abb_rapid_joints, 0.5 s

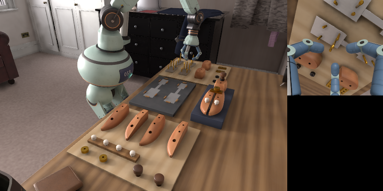R joints -42 36 106 -20 41 -32, 342 279 82, -1 -19 -98, 1 98 -19, 46, tips 0 -32 134, 27 15 133, -27 15 133. Torso joints 281. Base. Camera 698 -959 538, -42 76 -49, 88 48 0
MoveAbsJ [-41.7,35.9,106.5,-19.8,41.5,-31.6], vmax, fine, tool0;
g_MoveTo 46.4;
Set_thumb [0.0,-31.5,133.6];
Set_index [27.0,15.5,132.7];
Set_middle [-26.8,15.5,132.7];
Set_torso [281.1];
Set_base [0.0,0.0,0.0];

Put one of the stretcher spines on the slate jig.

MoveAbsJ [-41.9,39.2,106.5,-21.6,37.8,-29.7], vmax, fine, tool0;
g_MoveTo 47.1;
Set_thumb [0.0,-31.5,133.2];
Set_index [27.7,15.7,132.7];
Set_middle [-27.6,15.7,132.8];
